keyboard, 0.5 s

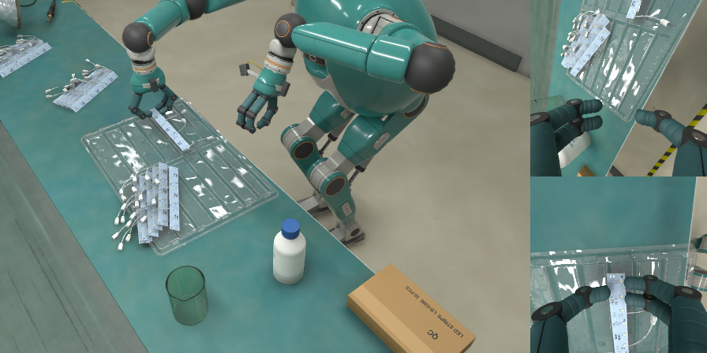R -299 839 1088, 3 100 2, 82 -3 57, 16, tips 0 -19 129, 12 15 131, -12 15 131. L -27 725 883, -35 87 -34, 46 48 75, 39, tips 0 29 129, 12 -28 131, -12 -27 130. Camera 861, 0 70 71, 100 0 0

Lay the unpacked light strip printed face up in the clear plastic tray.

R> f12 x15
